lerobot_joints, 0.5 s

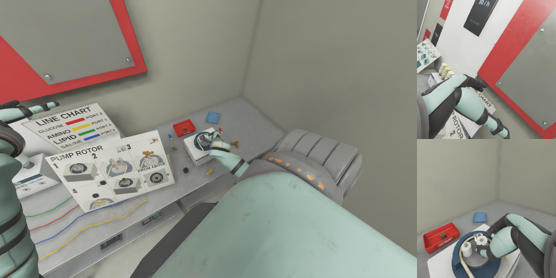R joints -18 13 -1 121 -5 -70 126, 375 -373 152, 71 12 -69, 16 -99 0, 8, tips 13 24 104, 13 52 105, 6 38 53. L joints 43 14 -20 125 32 -103 147, 508 46 522, 62 -75 -22, -76 -65 8, 81, tips 13 10 103, 18 -89 104, 3 -89 105. Torso joints 448. Base. Head -45 52. Camera 45 -54 724, 44 -44 -79, -71 -71 0
{"right_j1.pos": -17.8, "right_j2.pos": 13.5, "right_j3.pos": -1.4, "right_j4.pos": 120.6, "right_j5.pos": -5.4, "right_j6.pos": -70.3, "right_j7.pos": 126.3, "right_grip.pos": 10, "right_thumb_x.pos": 13.4, "right_thumb_y.pos": 24.5, "right_thumb_z.pos": 104.4, "right_index_x.pos": 12.9, "right_index_y.pos": 52.3, "right_index_z.pos": 105.0, "right_middle_x.pos": 5.5, "right_middle_y.pos": 38.2, "right_middle_z.pos": 52.7, "left_j1.pos": 43.1, "left_j2.pos": 13.9, "left_j3.pos": -20.4, "left_j4.pos": 125.0, "left_j5.pos": 32.1, "left_j6.pos": -103.3, "left_j7.pos": 147.0, "left_grip.pos": 100, "left_thumb_x.pos": 12.7, "left_thumb_y.pos": 10.3, "left_thumb_z.pos": 103.3, "left_index_x.pos": 17.8, "left_index_y.pos": -89.0, "left_index_z.pos": 104.3, "left_middle_x.pos": 3.4, "left_middle_y.pos": -89.5, "left_middle_z.pos": 105.3, "t1.pos": 448.0, "forward.pos": 0.0, "left.pos": 0.0, "turn_left.pos": 0.0, "pan.pos": -44.9, "tilt.pos": 51.7}

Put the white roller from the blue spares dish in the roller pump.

{"right_j1.pos": -17.9, "right_j2.pos": 13.3, "right_j3.pos": -1.8, "right_j4.pos": 118.5, "right_j5.pos": -7.1, "right_j6.pos": -68.0, "right_j7.pos": 126.8, "right_grip.pos": 0, "right_thumb_x.pos": 14.1, "right_thumb_y.pos": 36.4, "right_thumb_z.pos": 101.3, "right_index_x.pos": 15.1, "right_index_y.pos": 41.2, "right_index_z.pos": 101.9, "right_middle_x.pos": 5.5, "right_middle_y.pos": 38.3, "right_middle_z.pos": 52.6, "left_j1.pos": 43.1, "left_j2.pos": 13.9, "left_j3.pos": -20.4, "left_j4.pos": 125.0, "left_j5.pos": 32.1, "left_j6.pos": -103.3, "left_j7.pos": 147.0, "left_grip.pos": 100, "left_thumb_x.pos": 12.7, "left_thumb_y.pos": 10.2, "left_thumb_z.pos": 103.3, "left_index_x.pos": 17.8, "left_index_y.pos": -89.0, "left_index_z.pos": 104.3, "left_middle_x.pos": 3.4, "left_middle_y.pos": -89.4, "left_middle_z.pos": 105.3, "t1.pos": 448.0, "forward.pos": 0.0, "left.pos": 0.0, "turn_left.pos": 0.0, "pan.pos": -44.8, "tilt.pos": 51.6}
